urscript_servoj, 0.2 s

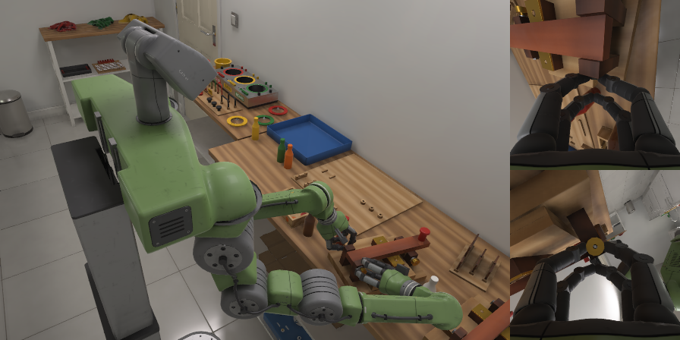R joints 31 14 53 21 131 -156 -99, 533 -233 107, 4 92 -38, -88 21 43, 19, tips 18 -17 146, 18 18 147, -18 5 142, -18 -5 142. L joints -39 -6 70 47 18 -100 55, 551 -118 92, 49 -13 -86, -84 21 -51, 8, tips 18 10 144, 18 -14 147, -18 -6 146, -18 3 146. Torso joints 707. Base. Camera -140 -634 961, 44 67 -59, 85 -52 4
servoj([0.5432, 0.2515, 0.9241, 0.3684, 2.2842, -2.7209, -1.7245]) # right
rq_move(217) # right
set_thumb([0.018, -0.017, 0.146]) # right
set_index([0.018, 0.018, 0.147]) # right
set_middle([-0.018, 0.005, 0.142]) # right
set_ring([-0.018, -0.005, 0.142]) # right
servoj([-0.6864, -0.1116, 1.2241, 0.8254, 0.3189, -1.7407, 0.9525]) # left
rq_move(239) # left
set_thumb([0.018, 0.010, 0.144]) # left
set_index([0.018, -0.014, 0.147]) # left
set_middle([-0.018, -0.006, 0.146]) # left
set_ring([-0.018, 0.003, 0.146]) # left
set_torso([0.707])
set_base([0.000, 0.000, 0.0000])

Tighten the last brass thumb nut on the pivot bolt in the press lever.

servoj([0.5434, 0.2561, 0.9244, 0.3596, 2.2868, -2.7266, -1.7187]) # right
rq_move(215) # right
set_middle([-0.018, 0.006, 0.141]) # right
set_ring([-0.018, -0.006, 0.142]) # right
servoj([-0.6875, -0.1147, 1.2228, 0.8294, 0.3131, -1.7345, 0.9525]) # left
rq_move(236) # left
set_thumb([0.018, 0.011, 0.144]) # left
set_index([0.018, -0.015, 0.146]) # left
set_middle([-0.018, -0.007, 0.145]) # left
set_ring([-0.018, 0.004, 0.145]) # left
set_base([0.000, 0.000, -0.0002])
